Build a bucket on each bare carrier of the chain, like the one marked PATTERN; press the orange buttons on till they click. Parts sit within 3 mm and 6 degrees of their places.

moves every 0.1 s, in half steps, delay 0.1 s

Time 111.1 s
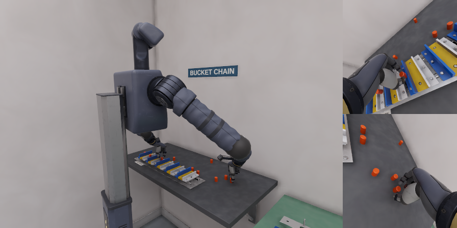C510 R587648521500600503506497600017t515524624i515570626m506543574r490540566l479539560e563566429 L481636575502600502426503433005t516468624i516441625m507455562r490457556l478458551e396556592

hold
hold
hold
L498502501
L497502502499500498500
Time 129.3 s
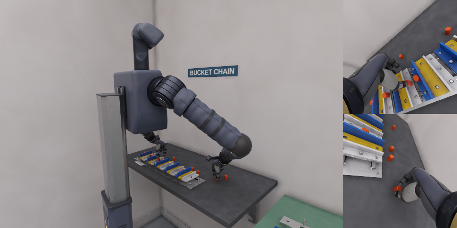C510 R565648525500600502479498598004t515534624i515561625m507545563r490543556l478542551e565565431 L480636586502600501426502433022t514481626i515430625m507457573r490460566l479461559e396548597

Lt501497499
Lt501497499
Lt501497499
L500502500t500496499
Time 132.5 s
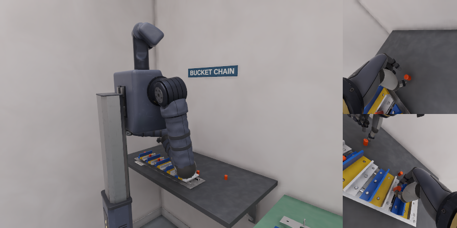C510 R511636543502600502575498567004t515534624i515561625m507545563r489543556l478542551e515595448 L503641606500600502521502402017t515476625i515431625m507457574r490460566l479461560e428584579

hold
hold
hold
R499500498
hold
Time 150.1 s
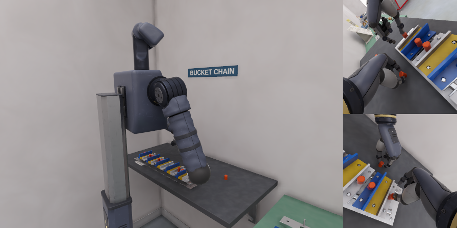C510 R533636527501600502575498567018t515524625i515570626m507544574r490540566l478539560e526591429 L533649559501600498455502589004t515466624i515439625m507456564r490459557l479459552e459562603

Lr499499499
Rt499500500
R500500500t500501499
Rt500502499 L500498500
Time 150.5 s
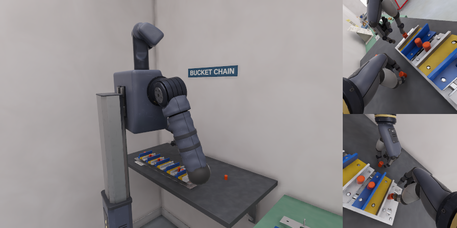C510 R533636527502600502575497567019t515522625i515570626m507544574r490540566l478539560e526591429 L533648559501600499455502589004t515466624i515439625m507455563r490458556l478458551e459562604

R501494502 L497488499500496500500
R506486501500496500500 L493474500500490500500
R522482500500486500500 L481448503500474500500e464462533
R542482502500474500500 L466428503500456500500e439450541
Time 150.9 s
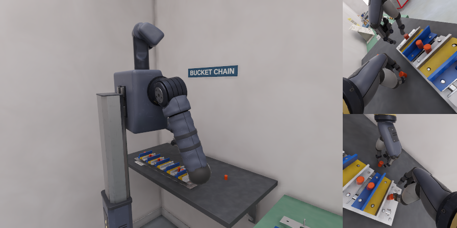C510 R534635527502600502574497567018t515524624i515570626m507544574r490540566l478539560e527591429 L533645559501600499452502588004t515466624i515439625m507455563r490458556l478458551e458560605

R562490504500462500500 L453438501498442501500e411476524
R574498505500454500500 L450458499498436501500e390516494
R583500504498448501500 L449472502498432501500e385536472
R590500504498442501500 L447488506500426500500e393536462
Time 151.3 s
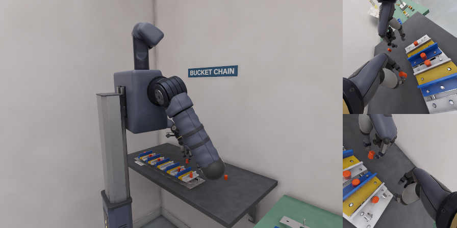C510 R546633528502600502553498585018t515524624i515570626m507544574r490540566l478539560e542584426 L524633559502600499421502562004t515466624i515439625m507455563r490458556l478458551e439556609

R598500504501440502500 L445498507500424500500e404532454
R593500505501442502500 L448500507500426500500
R586498505501448502500 L449502506500428500500
R579500504501454502500 L448504504502428499500
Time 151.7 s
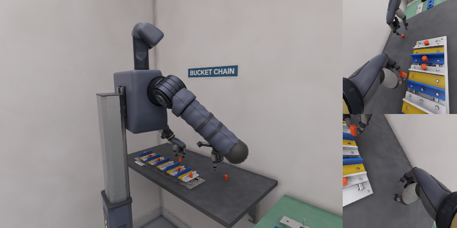C510 R566633529500600501512499599018t515524624i515570626m507544574r490540566l478539560e562567427 L512630561502600499401502511004t515466624i515439625m507455563r490458556l478458551e417563600

R566508503501462502500 L443502503502422499500
R545520504502472499500 L438502504501416502500
R523532502502482499500 L447506503501428502500e462534425
R507538500 L462512500501450502500e477526446
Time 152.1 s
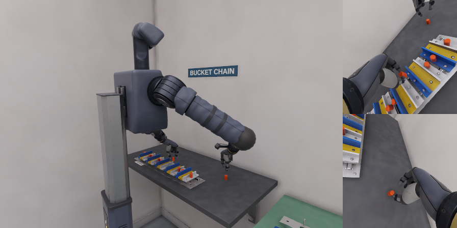C510 R580634530499600502485498599018t515524624i515570626m507544574r490540566l478539560e569559434 L501630562503600500408503461004t515466624i515439625m507455563r490458556l478458551e403570584

R502532499 L478522500501472502500e491520463
R500520500 L492532498501488502500
R501508502 L499528498
L499518498
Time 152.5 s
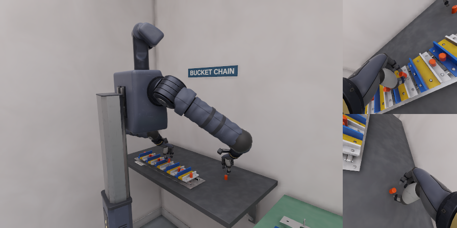C510 R582641530500600502480498598018t515524624i515570626m507544574r490540566l478539560e567563437 L494634562502600502426503433004t515466624i515439625m507455563r490458556l478458551e400574576

hold
R499500498
hold
hold
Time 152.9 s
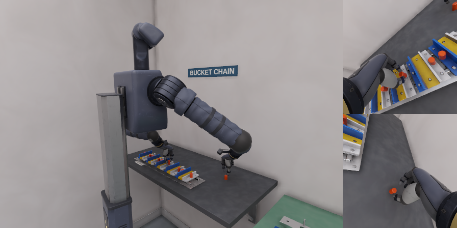C510 R582642530500600502480498598018t515524624i515570626m507544574r490540566l478539560e567563437 L494636562502600502426503433004t515466624i515439625m507455563r490458556l478458551e400575575

R500504500 L500502500
R500510500 L498504501
R500522500 L496504500
R500530500 L496504500
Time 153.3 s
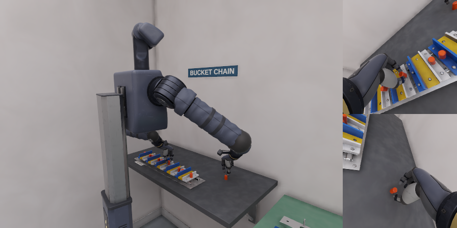C510 R582643530500600502480498598018t515524624i515570626m507544574r490540566l478539560e567563437 L494637562502600502426502433004t515466624i515439625m507455563r490458556l478458551e400575575

R498524501 L497508499
R500514500 L500512500
L500512500
L500510500
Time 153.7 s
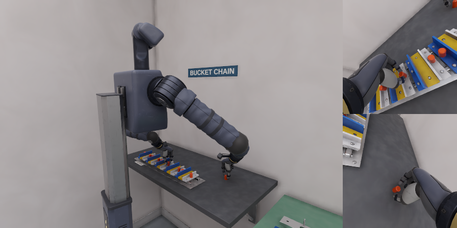C510 R582648530500600502480498598018t515524624i515570626m507544574r490540566l478539560e565566439 L493639562502600502426502433004t515466624i515439625m507455563r490458556l478458551e400575574

L500506500
L500504500
hold
hold
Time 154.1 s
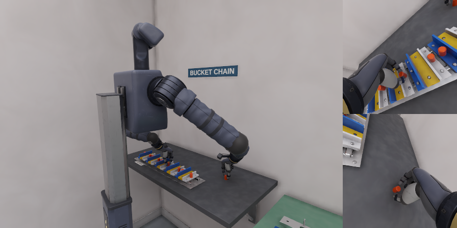C510 R582648530500600502480498598018t515524624i515570626m507544574r490540566l478539560e565566439 L493640562502600502426503433004t515466624i515439625m507455563r490458556l478458551e400575574

R500504500t500504500i500494499 L500500500t502489497i502511497
R500504500501498502500 L500498500t501496499i501504499
Rt500504500i500494500 L500494500t500501500i500499500
R500500500500500500500t500504500i500496500 L502490499t500502500i500498500
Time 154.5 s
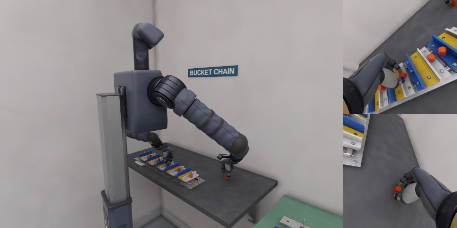C510 R582649530499600503479497598012t515527624i515565625m507544574r490540566l478539560e565566440 L493640562502600502426502433005t516467624i516438625m507455563r490458556l478458551e400575574

Rt500504500i500496500 L503484501t500503500i500497500
Rt500504500i500495500 L502482503t500504500i500496500
Rt500504500i501495500 L506484510t500506500i500495500m500500502r500500503l500501501
Rt500503499i500497499 L512486516m500500506r500501504l501502505
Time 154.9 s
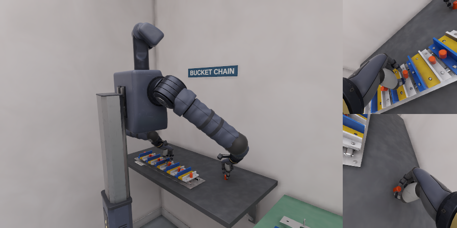C510 R581649530499600503479497598007t515531625i515561626m507544574r490540566l478539560e565566440 L494637563502600502426502433011t515471624i516434625m507455563r490458556l478458551e400574575

Rt500509497i501492497m500500498r500501498l501500498 L517492520t500504500m500500507r500500505l500501504
Rt501515495i502487495m500500497r500500497 L517498520m500500506r500500504l500501503
Rt501515495i502486495l501500497 L513502513i499499500r500500504l500500502
Rt502515496i503485495m500500497r500500497l501500497 L506506506m500500502r500500502
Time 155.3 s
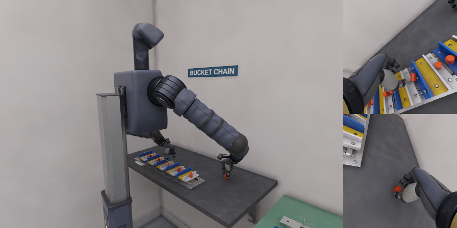C510 R582649530499600503479497598005t515532624i516560625m507544572r490540564l479539558e565566440 L497635567502600502426503433017t515475624i516431625m507456570r490458562l478460556e402575577

Rm500500497r500500497 L498514501m500500502r500500502l501500502
Rm500500497l500500498 L496520500r500500502e501498502
Rm500500497r500500497l500500498 L494522502m500500502l500500502
L496518500r500501501
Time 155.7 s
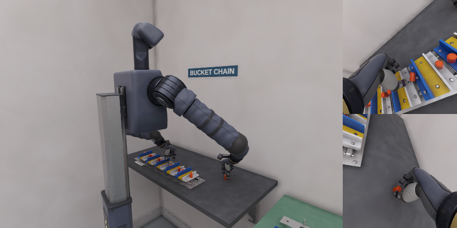C510 R582649530499600503479497598004t515532624i517560625m507544569r490540561l479539555e565566440 L497639567502600502426502433018t515475624i515430625m507456572r490458565l479460558e402575577

Rt502515495m500500497r500501497l500501498 L497512499r500501501l500500501
L500502500m499501501
Rm500500497r500501498l500501498 L503486501r500501501
L506474498l501501501
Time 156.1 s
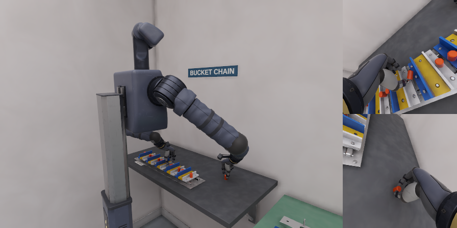C510 R582649530499600503479497598004t515533624i517560626m507544566r490541558l478540553e565566440 L497640567502600502426502433017t515475624i515430625m506456574r490459566l478460559e402575577

Rm500500497r500501499l500501499 L506478498
L503486501
hold
Rm500501500r500501499l500501499
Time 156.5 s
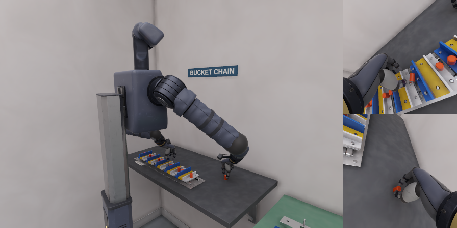C510 R582649530499600503479497598004t515533624i517560626m507544563r490541557l478541552e565566440 L498636567502600502426503433017t515475624i515430625m506457574r490460566l479461560e403575577

L499500498
hold
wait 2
L498510501
L496520500
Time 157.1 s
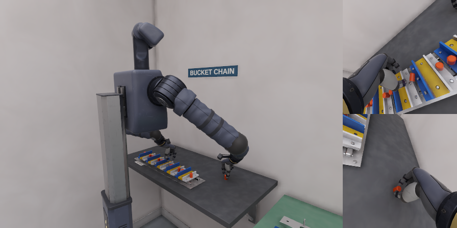C510 R582649530499600503479497598005t515533624i517560626m507545563r490542556l478542551e565566440 L497636567502600502426503433017t515475624i515430625m506457574r490460566l479461560e403575577

L494524502
L494522502
Rt503514495r499501500 L496514500
hold
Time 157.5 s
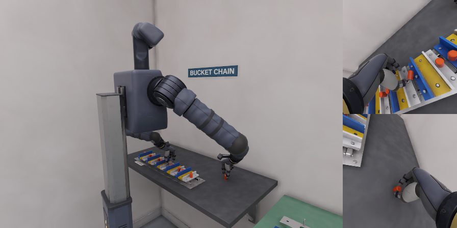C510 R582649530499600503479497598005t515533624i517560626m507545563r490542556l478542551e565566440 L496641567502600502426503433017t516475624i515430625m506457574r490460566l479461560e402575576

hold
L498508501i500501500
L498512501
L498508501t500501501
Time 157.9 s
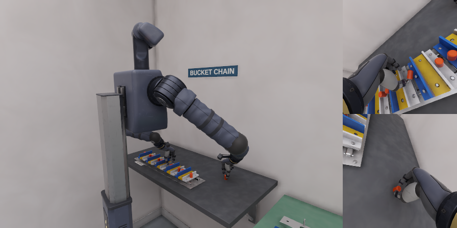C510 R582649530499600503479497598005t517533624i517560626m507545563r490543556l478542551e565566440 L496641567502600502425503433017t515475624i515431625m506457574r490460566l479461560e402575576

L497500502
L499492503
L499488503
L498482501
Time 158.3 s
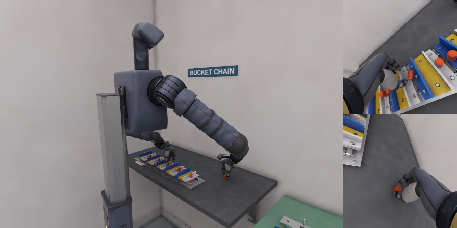C510 R582649530499600503479497598005t517533624i517560626m507545563r490543556l478542551e565566440 L496640567502600501426502433017t516476625i515431625m506457574r490460566l479461560e402575576

R499500498 L499482498
L499486498
L500488500
hold
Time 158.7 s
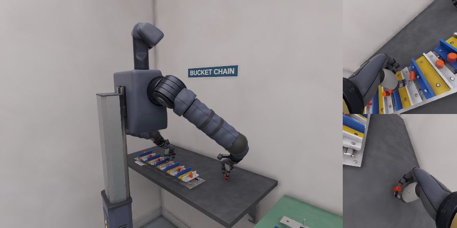C510 R581649530499600503479497598005t517533624i517560626m507545563r490543556l478542551e565566440 L496637567502600502426502433017t515476625i515431625m506457574r490460566l479461560e401574577

hold
hold
L504500495500506500500t500501500i500498500e505496511
L505500490500512500500
L505500482500520500500
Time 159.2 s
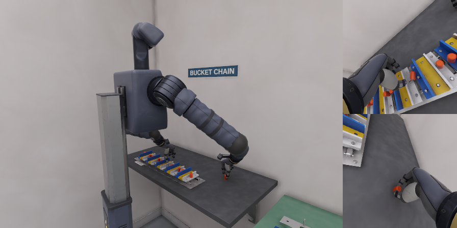C510 R581649530499600503479497598005t517533624i517560626m507545563r490543556l478542551e565566440 L496636567502600502424503435018t515476625i515431625m506457574r490460566l479461560e402574578

L508498476500526500500
L509498477500526500500
L506498484500522500500
L502500489500514500500
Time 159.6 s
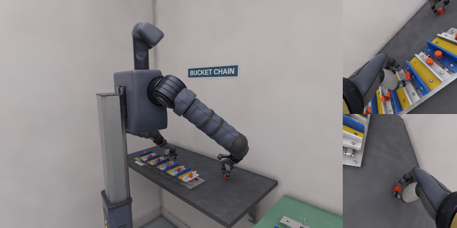C510 R581649530499600503479497598005t517533624i517560626m507545563r490543556l478542551e565566440 L498636563502600502414503449019t515477625i515429626m506457574r490460566l479461560e403572581

L503500493
L501500497498502501500
L500500500
L500500500500500500500
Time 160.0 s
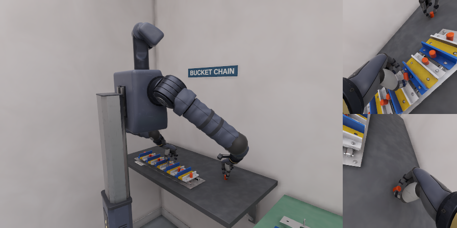C510 R581649530499600503479497598005t517533624i517560626m507545563r490543556l478542551e565566440 L499636561502600501411502454019t515477625i515429626m506457574r490460566l479461560e403571583

hold
hold
L500502500500502500500
L498504501500504500500
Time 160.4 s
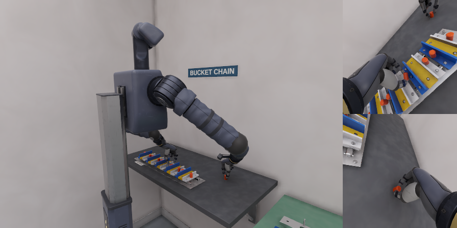C510 R581649530499600503479497598005t517533624i517560626m507545563r490543556l478542551e565566440 L499636561502600501411502455019t515477625i515429626m506457574r490460566l479461560e403571583

L498508501500504500500
L498510501500504500500
L500514500
L500520500
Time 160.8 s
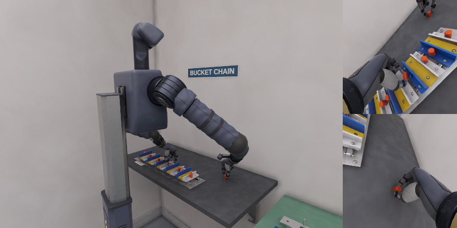C510 R581649530499600503479497598005t517533624i517560626m507545563r490543556l478542551e565566440 L498638561502600501410502457019t515477625i515429626m506457574r490460566l479461560e403571583

L500520500
L500516500
L500510500
L500506500
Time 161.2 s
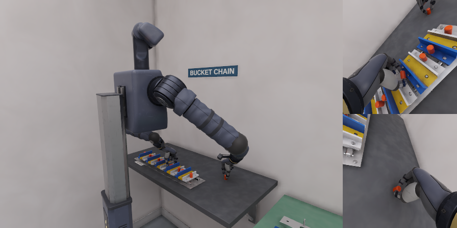C510 R581649530499600503479497598005t517533624i517560626m507545563r490543556l478542551e565566440 L498642561502600501410502457019t515477625i515429626m506457574r490460566l479461560e404572582

hold
Rt501514496i501484494
L500500500t500493500i500504500
Li500505500
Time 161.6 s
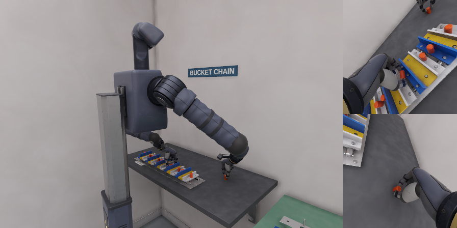C510 R581649530499600503479497598005t517532624i516560625m507545563r490543556l478542551e565566440 L498643561502600501410502457019t515477625i515429626m506457574r490460566l479461560e404572582

Lt500493500i500505500
Lt500494500i500506500
Lt500495499i500505499r500500499
Lt501490497i501510497m500500498r500500497l500499498
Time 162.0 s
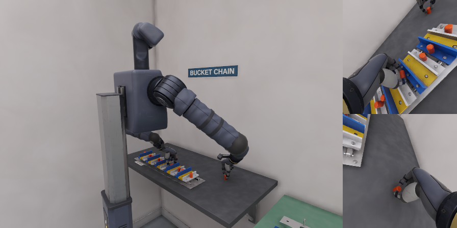C510 R581649530499600503479497598005t517532624i516560625m507545563r490543556l478542551e565566440 L498643561502600501410502457011t515471625i515433626m506457574r490460566l479461560e404572582

Lt501484494i502516495m501500497l501500497
Lr500500497
Lt501484495i502516495m500500497r500500497l501500497
Lm500500497r500500497
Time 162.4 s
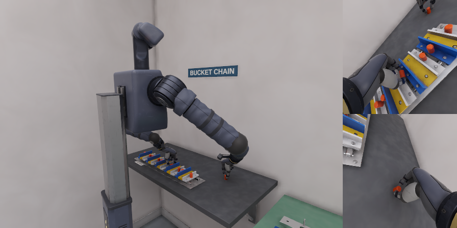C510 R581649530499600503479497598005t517532624i516560625m507545563r490543556l478542551e565566440 L498643561502600501410502457008t515469624i515434625m507457571r490460563l479461557e404572582

Lm500500497r500500497l500500498
Lm500500497r500500497l500500498
hold
L500498500m500500497r500499497l500499498
L500490500
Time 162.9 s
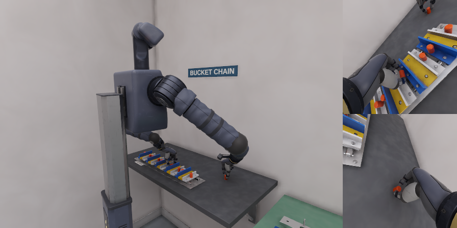C510 R581649530499600503479497598005t517532624i516560625m507545563r490543556l478542551e565566440 L498643561502600501410502457009t515469624i515434625m507457567r490460559l479461554e404572582

L500480500500502500500m500500497l500499498
Rt500514496i503484494 L506474506500508500500
L518474517500516500500t500484495m500499498r500499499l500499499
L536486538500538500500
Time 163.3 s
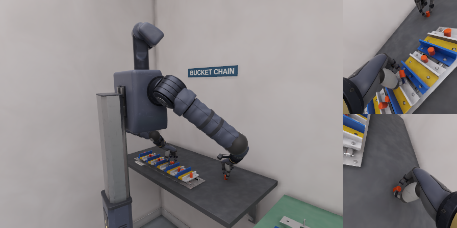C510 R581649530499600503479497598005t516532624i516559625m507545563r490543556l478542551e565566440 L499638562502600501408502461009t515469624i515434625m507457564r490459557l478460552e404571584

L555496557500556500500
L557498563500558500500m500499499r499499499l500499499
L552498559499554498500
L548498553499550498500
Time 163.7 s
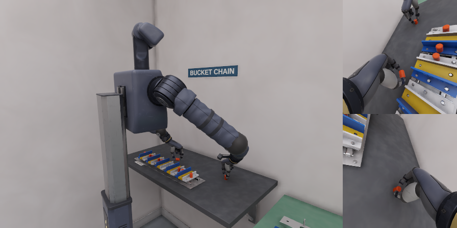C510 R582649530499600502479497598005t516532624i516559625m507545563r490543556l478542551e565566440 L510637574502600501400502499009t514469624i515434625m507455563r490458556l478458551e414562599

L546498549500548500500
L542498544500542500500
L537498540500536500500
L534500538498534501500
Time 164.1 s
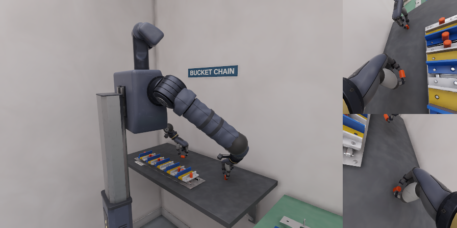C510 R582649530499600502479497598005t516532624i516559625m507545563r490543556l478542551e565566440 L520637584502600500406502533009t514469624i515434625m507455562r490458556l478458551e428551610

L534500538500536500500
L533506533499534498500e546504502
L529514527499530498500
L517526515499520498500
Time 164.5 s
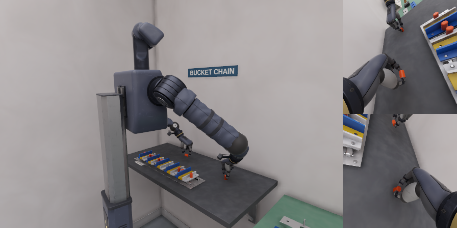C510 R581649530499600502479497598005t516532624i516559625m507545563r490543556l478542551e565566440 L527638592502600499417502555009t514469624i515434625m507455562r490458556l478458551e439549613

L505536504
L500530500
L500518500
L500514500
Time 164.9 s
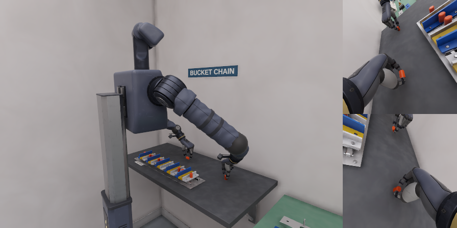C510 R582649530499600502479497598005t516532624i516559625m507545563r490543556l478542551e565566440 L529644594503600498420503560009t514469624i515434625m507455562r490458556l478458551e444554611

L499516498
L499518498
L502516499
L501512502
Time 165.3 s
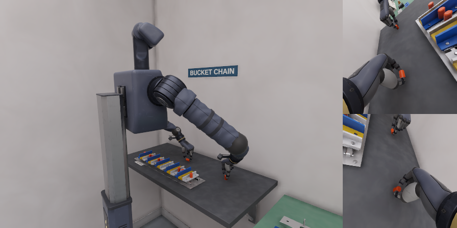C510 R581649530499600503479497598005t516532624i516559625m507545563r490543556l478542551e565566440 L529648593503600498420503560009t514469624i515434625m507455562r490458556l478458551e444556609

L500510500
hold
hold
hold
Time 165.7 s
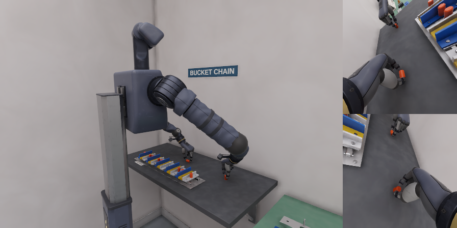C510 R581649530499600503479497598005t516532624i516559625m507545563r490543556l478542551e565566440 L529650594503600499420503560009t514469624i515434625m507455562r490458556l478458551e445558608

L498500501501500502500t501492498i502509498r500499500
Lt500499500i500501500r500499500
L501496502t500501500i500499500r500501500
L500490500t500502500i500497500r500501500
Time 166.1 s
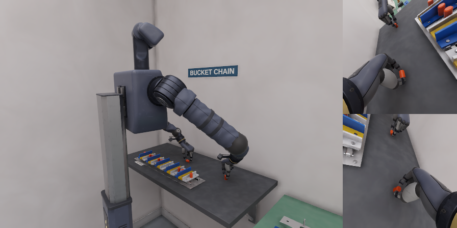C510 R581649530499600503479497598005t516532624i516559625m507545563r490543556l478542551e565566440 L529650594502600499420502560011t515470624i515433626m507455562r490457556l478458551e445557608

L500480500t500503500i500497500
L500474500498500501500t500504500i500497500
L500470500t500505500m500501502r500500501l500501501
L500470500i500500499m500501506r500501504l501503503e494476513
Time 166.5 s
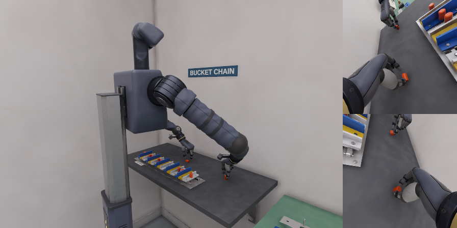C510 R581649530499600503479497598005t516532624i516559625m507545563r490543556l478542551e565566440 L529645594502600498420502560016t514473624i515430626m507455562r490458556l478458551e444555610

L500474500m500500507r500501507l500501504
L500480500i500501500m500500506l501502504
L499490498i500500501m500500506r500500504l501501505
Lm500500502r500500502l501501504
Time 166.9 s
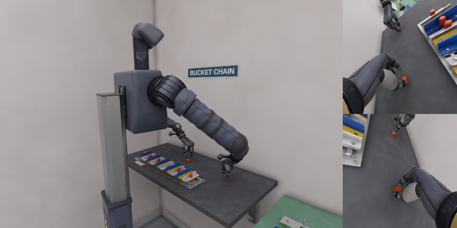C510 R581649530499600503479497598005t516532624i516559625m507545563r490543556l478542551e565566440 L529640594502600498420502560018t514476624i515430625m507456570r490460562l478461555e443551612

Lm500500502r500500502l500500503
Lm499500502r500500502l500500502
L500500500r500500502
hold
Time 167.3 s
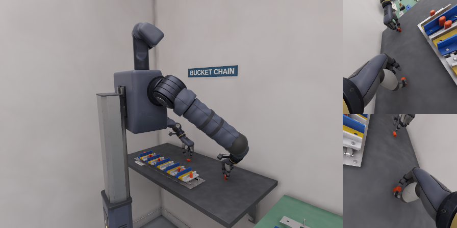C510 R582649530499600503479497598005t516532624i516559625m507545563r490543556l478542551e565566440 L529640594501600498420502560018t514476624i515430626m506456573r490460565l478461559e443551612

Lt501501500i500500499m500500501
L500494500502494499500
L501490502503488498500
L499490503506478498500i500499500
L501492502506468498500
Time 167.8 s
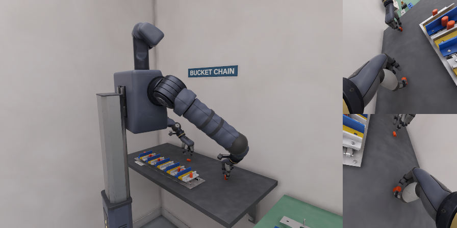C510 R582649530499600503479497598005t516532624i516559625m507545563r490543556l478542551e565566440 L529639594502600500418502557019t515477624i515430625m506456574r490460566l478461559e442550613

L503492501507464496500e481492503
L503494501507462496500e470516491
L502498499508460497500e463538479
L502498503509460499500e463554469
